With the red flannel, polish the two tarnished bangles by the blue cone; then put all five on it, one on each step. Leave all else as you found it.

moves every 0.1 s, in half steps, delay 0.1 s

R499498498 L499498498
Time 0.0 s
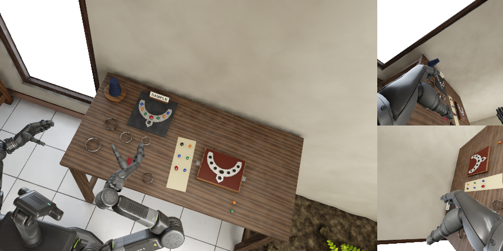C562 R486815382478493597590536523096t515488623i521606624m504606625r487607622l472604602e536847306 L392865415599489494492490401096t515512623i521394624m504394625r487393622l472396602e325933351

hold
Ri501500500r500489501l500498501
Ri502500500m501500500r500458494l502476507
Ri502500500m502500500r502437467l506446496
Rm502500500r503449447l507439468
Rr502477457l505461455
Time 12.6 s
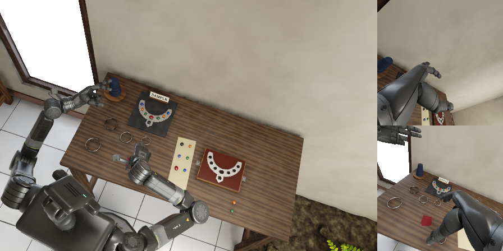C562 R491854386471595512532497595096t515488623i523606624m506606625r490540566l479539560e559848327 L458820440597489477476490404096t521498625i521409626m504347602r490462559l479463555e370877381

hold
R501500496
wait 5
R501496498
hold
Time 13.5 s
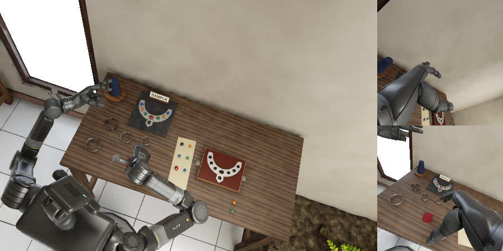C562 R490854385470595510531500595096t515488623i523606624m506606625r490540566l479539560e559849327 L458820440597489477476490404096t521498625i521409626m504347602r490462559l479463555e370877381

hold
hold
R499514504t500504501i500493501m500496500
R499534511t500510501i500487501m500490500
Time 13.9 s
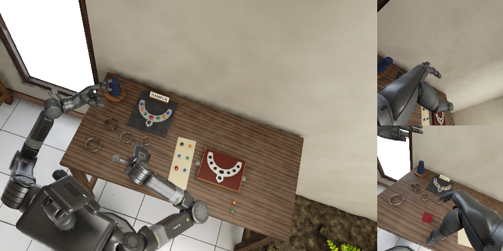C562 R491854385470595510531499595096t515488623i523605624m506606625r490540566l479539560e559848327 L458820440597489477476490404096t521498625i521409626m504347602r490462559l479463555e370877381

R499560521t500511501i501486501m500488500
R502576529498502501500t500513500i501488500m500488500
R501588533t500512500i500489500m500488500
R499594535500500500500t500513500i500489500m500488500
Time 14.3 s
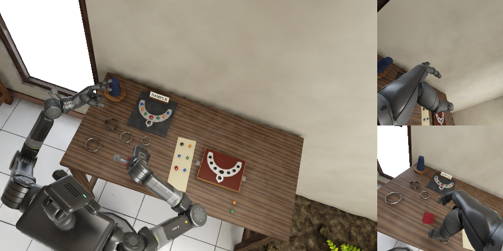C562 R490867390470595509532501595073t515502624i524588626m506592625r490540566l479539560e558854324 L458820440597489477476490404096t521498625i521409626m504347602r490462559l479463555e370877381

R499598535t500513500i500489500m500488500
R499598534t500512500i500488500m500488500e485534481
R497592526t500510500i500495500m500488500
R497582518t500507500i500495500m500495500
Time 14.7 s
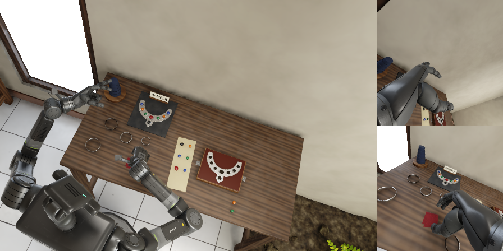C562 R490888398470595509531501595043t515517624i524574626m506577625r490540566l479539560e555862319 L458820440597489477476490404096t521498625i521409626m504347602r490462559l479463555e370877382

R496562509t500502500m500496500
R497542503t500499500i500499500m500499500
R498520501t500505499i499496499m500495499r500500499l500500499
Rt500502500i500499500m500499500r500500499l500499500
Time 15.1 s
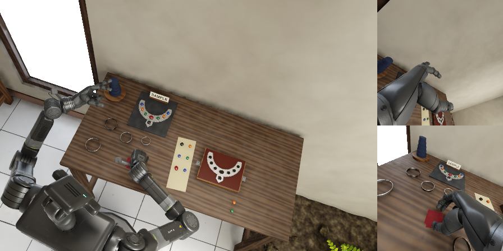C562 R489900400470595509531501595036t515521624i524571626m506571625r490540566l479539560e552868317 L458820440597489477476490404096t521498625i521409626m504347602r490462559l479463555e370877381

Rt500505499i500497499m500498499l500500499
Rt500499500i500501500m500501500r500500501l501500500
R501498498i500501500
Rl500500501
hold
R499506498
R500518500499500498500
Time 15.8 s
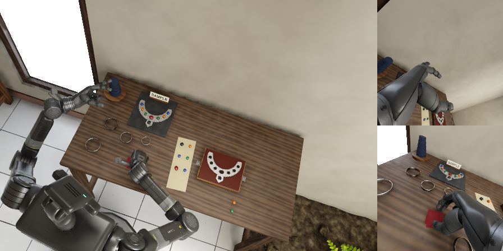C562 R489900400470595509531500595032t515523624i524570625m506570625r490540567l479539560e552868316 L458820440597489477476490404096t521498625i521409626m504347602r490462559l479463555e370877381

R498528501
R498530501
R499528498
R501524498r500500499
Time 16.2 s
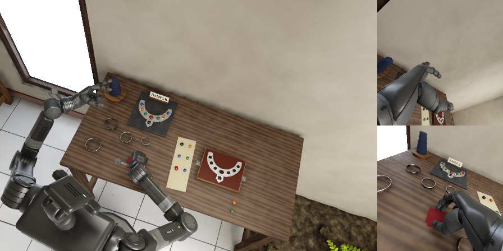C562 R489905400471595509531501595032t515523624i524570625m506570625r490540567l478539560e550870316 L458820440597489477476490404096t521498625i521409626m504347602r490462559l479463555e370877381

R502516499 L501498498
hold
hold
R501506496m500502502
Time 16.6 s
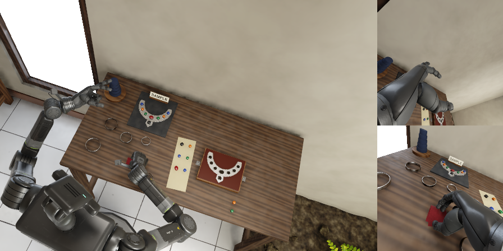C562 R489908400471595510531500595032t515523624i524570625m506569624r490540566l478539560e550871315 L458820440597489477476490404096t521498625i521409626m504347602r490462559l479463555e370877381

hold
Rt500502500i500498500m500500502
Rt500504500i500496500m500497501
Ri500496500
Rt500503500i500496500m500496500
Rt500503500i500496500m500497501
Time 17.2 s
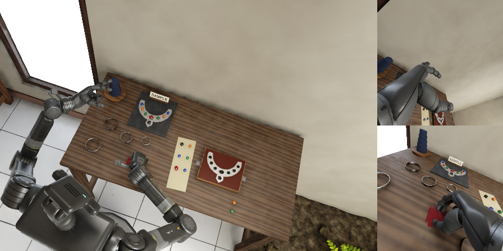C562 R489908400472595510531499595025t515527624i524566625m507566624r490540566l478539560e550871314 L458820440597489477476490404096t521498625i521409626m504347602r490462559l479463555e371877381

Rt500503500i500496500m500497501
Rt500503500i500495500m500497501
R499506496t500503500i500495500m500497501
Rt500503500i500495500m500497501
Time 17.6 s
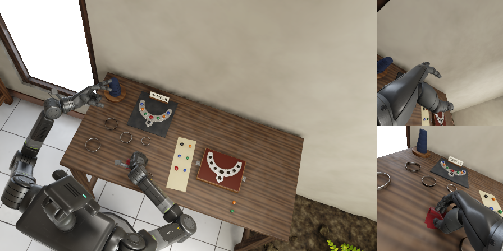C562 R489908400472595510531499595017t515530624i524561625m507562624r490540566l478539560e550871314 L458820440597489477475490404096t521498625i521409626m504347602r490462559l479463555e371877381

Rt500503500i500495500m500497501
Rt499503500i500495500m500497501
Rt499503500i500495500m499497501
Rt500504500i500495500m499497501
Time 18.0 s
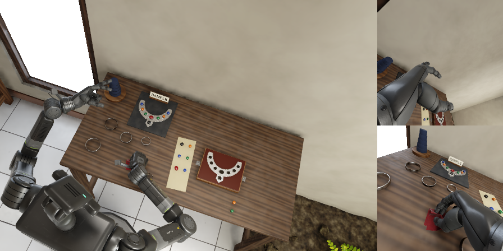C562 R489908400471595510531500595008t515533624i524555626m507558624r490540566l478539560e550871315 L458820440597489477475490404096t521498625i521409626m504347602r490462559l479463555e371877381

Rt500504500i500495499m500497501
Rt500504500i500494499m500497501
Rt500504500m500498501
Rt500504500m500497501
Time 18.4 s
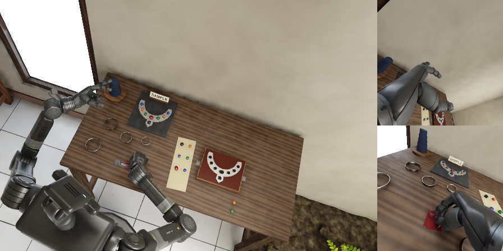C562 R489908400471595510531500595000t515537624i524549625m506553624r490540566l478539560e550871315 L458820440597489477476490404096t521498625i521409626m504347602r490462559l479463555e371877381

Rt500505500
Rt500506499m500500501
Rt500508499m500503501
Rt501507498i498496499m500499500
Rt502513496i497493498m500496499r500500498l501500498
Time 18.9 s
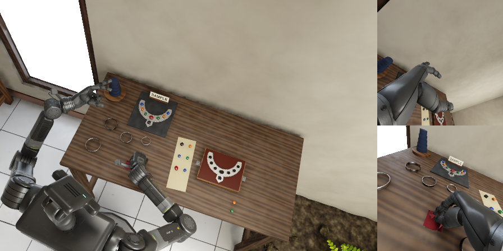C562 R489908400471595510531500595000t514538625i525549625m506552624r490540566l478539560e550871315 L458820440597489477475490404096t521498625i521409626m504347602r490462559l479463555e371877381

Rt502519493i496490496m499493498r500500497l501500497
Rt503520492i496489496m499493497r500500497
Rr500500497l501500497
Rt503520492r500500497
Rr500500497l501500498
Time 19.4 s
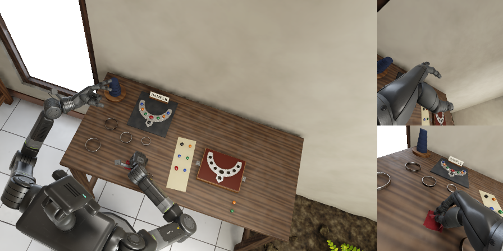C562 R489908400471595510531500595000t514539625i523549625m506551624r490540562l479539556e550871315 L458820440597489477476490404096t521498625i521409626m504347602r490462559l479463555e371877381

Rr500500497l500500498
Rl500500498
Rr500501497l500500498
Rl500501498e494508493
Re476530482
Rr499501499l500501499e457550472
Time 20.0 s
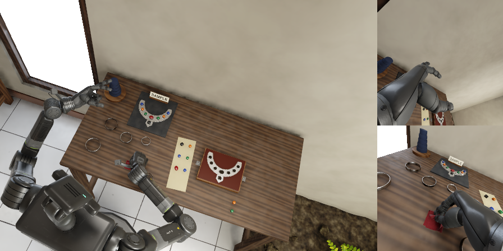C562 R489908400471595510531500595000t514539625i523549625m506551624r490540558l479540553e549872314 L458820440597489477476490404096t521498625i521409626m504347602r490462559l479463555e371877381

Rl500501499e446558469
Rr500501499e440558469
Rr500502499l500501499e434554470
Re428550472
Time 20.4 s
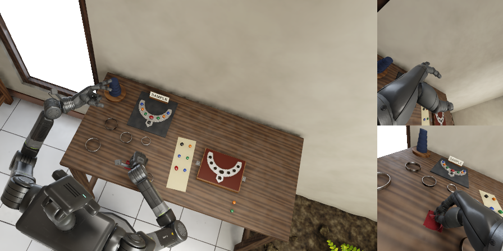C562 R489908400471595510531500595000t514539625i523549625m506551624r490541557l478541551e540882309 L458820440597489477475490404096t521498625i521409626m504347602r490462559l479463555e371877381

Re422546474
R501500496e428538480 L503502495501500502500
R503484495e457520495 L513514486504502505500
R508468492502498501500 L524530473506504513500
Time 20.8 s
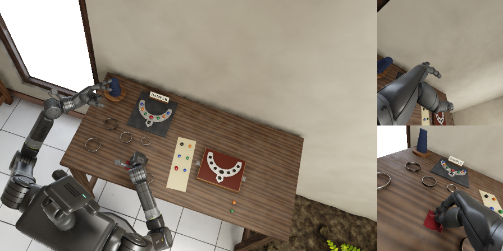C562 R489908400471595509531500595000t514539625i523549625m506551624r490543556l478542551e526890305 L458820440597489477476490404096t521498625i521409626m504347602r490462559l479463555e370877381

R526454480509492504500 L538546456510504520500
R546456465514484506500 L545560446511506526500
R563470450519478507500 L553568438512508530500
R570484444523476508500 L555572435514508529500
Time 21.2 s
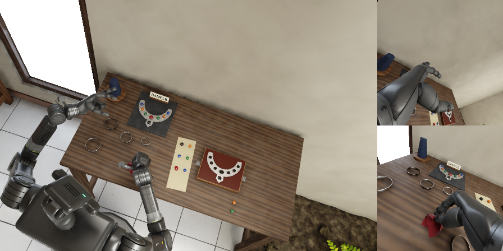C562 R494901397469594512526496596000t514539625i523549625m506551624r490543556l478542551e529890300 L464830432596503473474492404096t521498625i521409626m504347602r490462559l479463555e369879379

R571490441524476510500 L555574435514508529500
R571490443524474510500 L555574435515508531500
R571490443524474510500 L555574437513506532500
R568490446524476510500 L553574438513506532500
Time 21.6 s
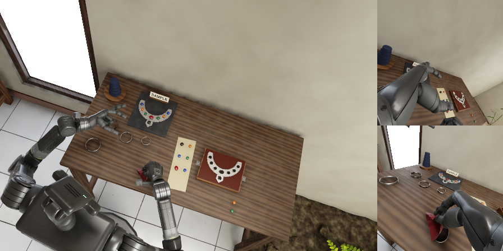C562 R508898385460589521509481598000t514539625i523549625m506551624r490543556l478542551e545883279 L475846419592526470470496405096t521498625i521409626m504347602r490462559l479463555e371881377

R563492452522478511500 L553576438513508532500
R555492460519480509500 L555574435515508531500
R542494470514486506500 L555574437514508529500
R526494480509490504500 L555574437514508529500
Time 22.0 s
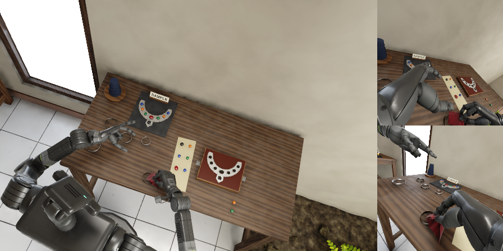C562 R520896376451583527496467594000t514539625i523549625m506551624r490543556l478542551e557867264 L486862406582548469466497406096t521498625i521409626m504347602r490462559l479463555e377884375

R510496491 L553576438513508532500
L553576438513508532500
L553576438513508532500
L550576441512506528500
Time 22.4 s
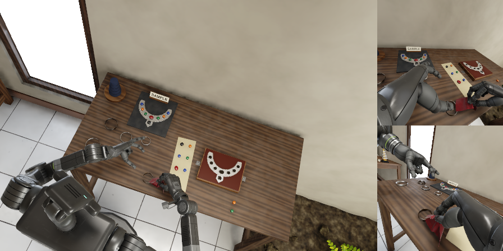C562 R524895373448581528492463592000t514539625i523549625m506551624r490543556l478542551e558865261 L497879393568567470461498408096t521498625i521409626m504347602r490462559l479463555e388888372

L544578449510506522500
L533574462509504516500
L519560480505502509500
L510542491
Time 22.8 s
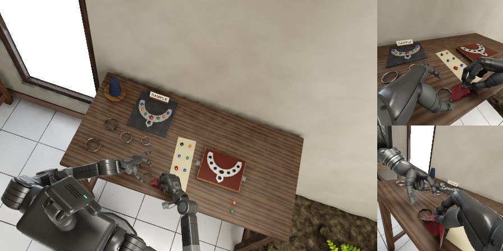C562 R524895373448581528492463593000t514539625i523549625m506551624r490543556l478542551e558865261 L506895383554580473458498409096t521498625i521409626m504347602r490462559l479463555e398891367

hold
L500506500
hold
hold
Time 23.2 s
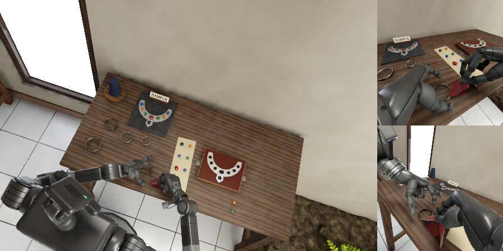C562 R524895373448581528492463593000t514539625i523549625m506551624r490543556l478542551e558865261 L508901381553581474457499410096t521498625i521409626m504347602r490462559l479463555e398892365

R498500501
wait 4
R497498503 L499498504
hold
hold
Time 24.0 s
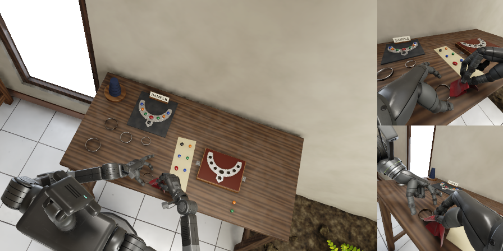C562 R524895373448581528492463593000t514539625i523549625m506551624r490543556l478542551e558865261 L508901382553581474457498410096t521498625i521409626m504347602r490462559l479463555e398892365

R499500502 L498500501
hold
hold
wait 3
L498512501
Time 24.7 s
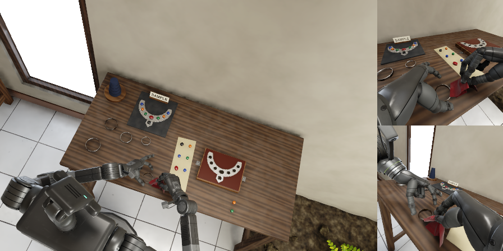C562 R524896373448581528492463593000t514539625i523549625m506551624r490543556l478542551e558865261 L508901382553581474457498410096t521498625i521409626m504347602r490462559l479463555e398892365

L498524501501500502500e494500500
L498530501
L499526502
L499526502
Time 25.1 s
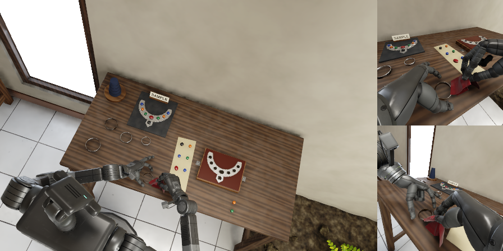C562 R524896373448581528492463593000t514539625i523549625m506551624r490543556l478542551e558865261 L508906382552581474457498410096t521498625i521409626m504347602r490462559l479463555e397892365

L499522502
hold
L498504501
hold
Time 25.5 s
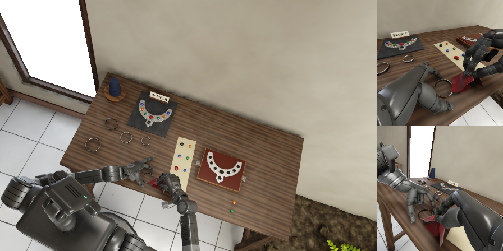C562 R524896373448581528492463593000t514539625i523549625m506551624r490543556l478542551e558865261 L508909382552581474457498410096t521498625i521409626m504347602r490462559l479463555e396892363

hold
Lt500480500i500501500
Li500517500
hold
Lt500490499i500517499
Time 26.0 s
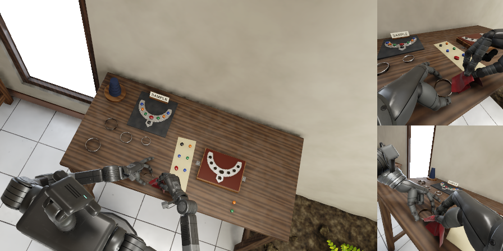C562 R524896373448581528492463593000t514539625i523549625m506551624r490543556l478542551e558865261 L508909382552581474457498410086t521483625i521416626m504347602r490462559l479463555e396892363

Lt499490499i500517498
Lt499489499i500517498
Lt498487500i500517498
Lt498486500
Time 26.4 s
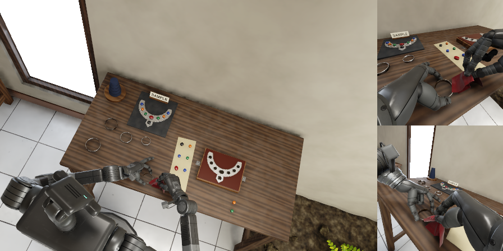C562 R524896373448581528492463593000t514539625i523549625m506551624r490543556l478542551e558865261 L508909382552581474457498410086t520485626i522420626m504347602r490462559l479463555e396892363

Lt498484500
Lt498482499
hold
hold
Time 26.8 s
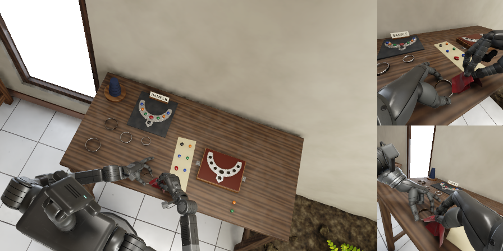C562 R524896373448581528492463593000t514539625i523549625m506551624r490543556l478542551e558865261 L508909382552581474457498410086t519485627i523421626m504347602r490462559l479463555e396892363

R467498515
R442504530
R455520541
R489538542
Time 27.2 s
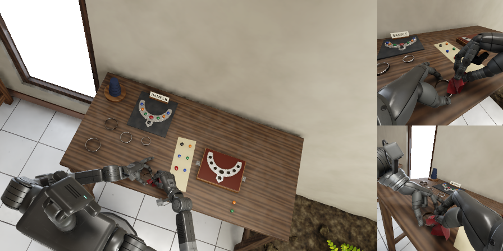C562 R517896377448581528492463593000t514539625i523549625m506551624r490543556l478542551e557868264 L508909382552581474457498410086t519485627i523420626m504347602r490462559l479463555e396892363

R505544540
R504540530
R501524498
R499508465
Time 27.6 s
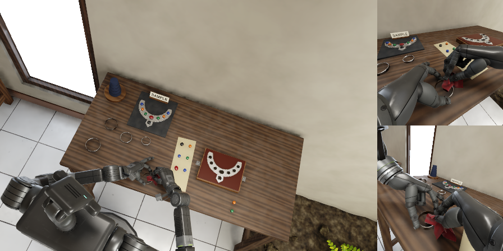C562 R517905384448581528492463592000t514539625i523549625m506551624r490543556l478542551e553874271 L508909382552581474457498410086t519485627i522421626m504347602r490462559l479463555e396892363

R480504450
R466502460
R487502489
R518502522
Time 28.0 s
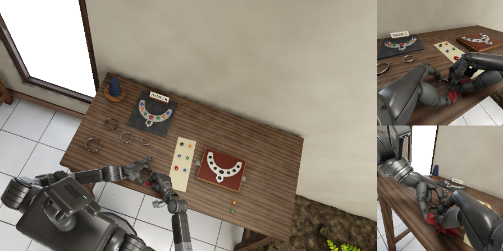C562 R514905376448581528492463592000t514539625i523549625m506551624r490543556l478542551e553872264 L508909382552581474457498410086t519484627i523420626m504347602r490462559l479463555e396892363

R523502548
R510502553
R500502515
R496502470
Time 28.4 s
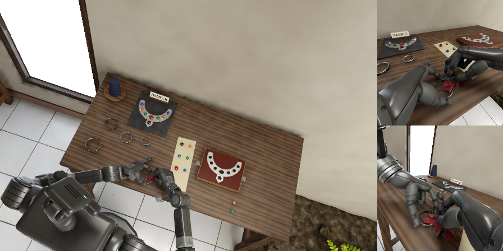C562 R517905384448581528492463592000t514539625i523549625m506551624r490543556l478542551e553874271 L508909382552581473457498410086t519484627i522420626m504347602r490462559l479463555e396892363

R480502450 Lt501493497
R466502460 Lt501494496
R489502491 Lt501497495
R518500522 Lt502488494
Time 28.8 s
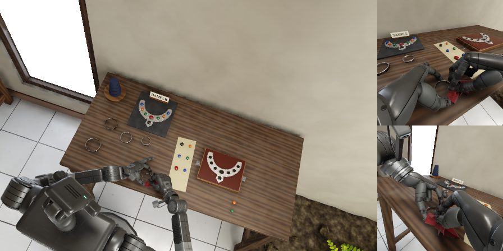C562 R514905376448581528492463592000t514539625i523549625m506551624r490543556l478542551e553872264 L508909382552581474457498410088t519488625i522423626m504347602r490462559l479463555e396892363

R523500546 Lt503481496
R508500552 Lt503476498i499513498
R500500515
R496500470
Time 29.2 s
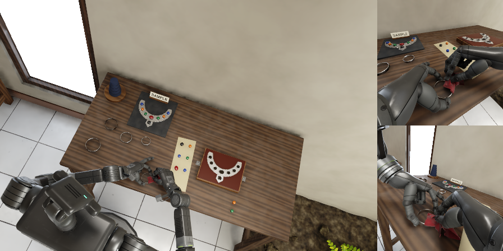C562 R517905384448581528492463593000t514539625i523549625m506551624r490543556l478542551e553874271 L508909382552581474457498410086t520485624i522422626m504347602r490462559l479463555e396892363

R480500450
R466500458
R489498491
R520500521
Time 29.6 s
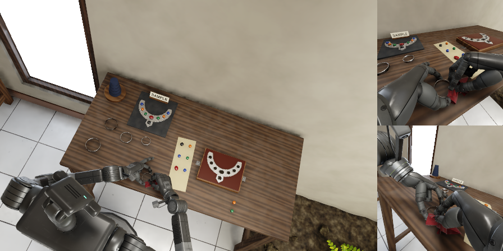C562 R514905375448581528492463593000t514539625i523549625m506551624r490543556l478542551e553872264 L508909381552581474457498410085t521483625i522420626m504347602r490462559l479463555e396892363

R526500549
R508500554
R498498515
R496498470t503515495i499492497m500496498
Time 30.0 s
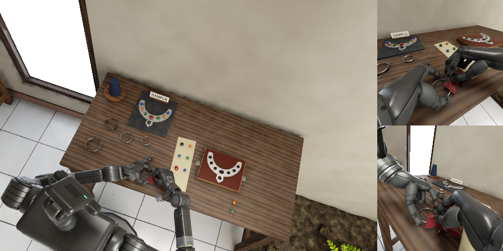C562 R517905384448581528492463593000t514539625i523549625m506551624r490543556l478542551e553874271 L508909382552581474458498409083t521480625i522419626m504347602r490462559l479463555e396892363

R480498450t503516494i498491496m500495498
R466498460t502511496i499494497m500497499
R489498491t502510497i498495498
R521498523i498494498
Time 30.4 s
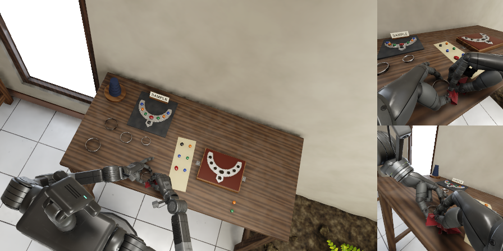C562 R513905375448581528492463592000t514539625i525549625m506551624r490543556l478542551e553872264 L508909381552581474457498410083t521480625i522419626m504347602r490462559l479463555e396892363

R526500549
R508500552l500500501
R500498515r500500501
R496498470t502512496
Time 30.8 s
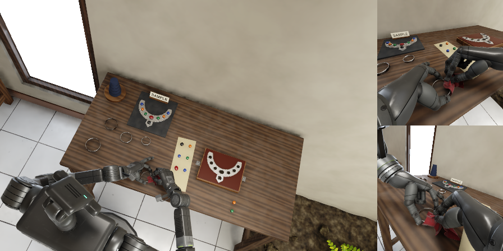C562 R517905384448581528492463593000t514538625i524548625m506551625r490543556l478542551e553874271 L508909382552581474458498409082t521480625i522419626m504347602r490462559l479463555e396892363

R480498450t502514495i498494497m500497498l501500500
R466498460t502511497i498495498m500498499r500500499
R490498492
R521500523
